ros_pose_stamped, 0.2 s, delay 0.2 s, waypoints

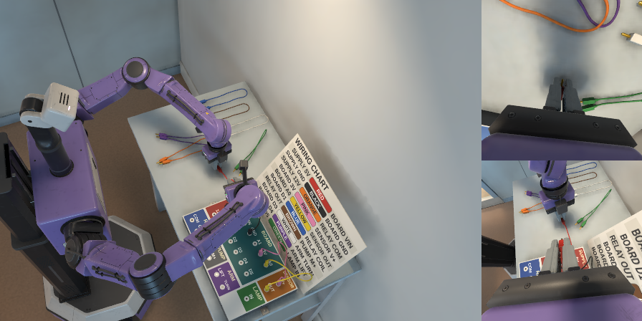R 540 -148 179, 0 71 -70, 100 2 2, 10. L 539 21 29, 0 0 -100, 97 26 0, 10. Base. Camera 256 -811 1454, 22 49 -84, 95 -32 6
right_pose: {position: {x: 0.5403, y: -0.1480, z: 0.1787}, orientation: {x: -0.642, y: -0.663, z: -0.276, w: 0.268}}
right_gripper: {position: 0.0104}
left_pose: {position: {x: 0.5393, y: 0.0210, z: 0.0290}, orientation: {x: 0.608, y: 0.794, z: 0.000, w: 0.001}}
left_gripper: {position: 0.0104}
base: {forward: 0.0000, left: 0.0000, turn_left: 0.000}

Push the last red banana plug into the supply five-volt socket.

right_pose: {position: {x: 0.5481, y: -0.1717, z: 0.1787}, orientation: {x: -0.432, y: -0.821, z: -0.330, w: 0.177}}
right_gripper: {position: 0.0004}
left_pose: {position: {x: 0.5456, y: 0.0084, z: 0.1590}, orientation: {x: 0.641, y: 0.753, z: -0.112, w: 0.098}}
left_gripper: {position: 0.0004}
base: {forward: -0.0001, left: 0.0000, turn_left: 0.000}
